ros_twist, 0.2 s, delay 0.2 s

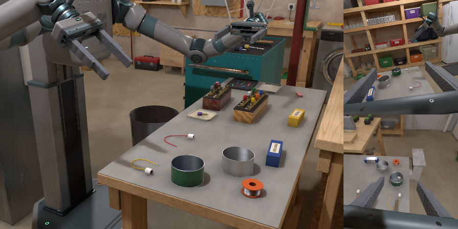R 547 -441 295, 78 5 -63, -3 -99 -11, 87. L 687 94 306, -5 -99 -12, -100 6 -1, 128. Camera 1078 -1156 514, -43 83 -37, 89 46 1

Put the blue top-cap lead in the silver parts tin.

right_twist: {linear: {x: 0.147, y: 0.015, z: -0.179}, angular: {x: 0.18, y: 0.42, z: -0.36}}
right_gripper: {position: 0.065}
left_twist: {linear: {x: 0.000, y: -0.003, z: 0.000}, angular: {x: 0.00, y: 0.00, z: 0.00}}
left_gripper: {position: 0.128}
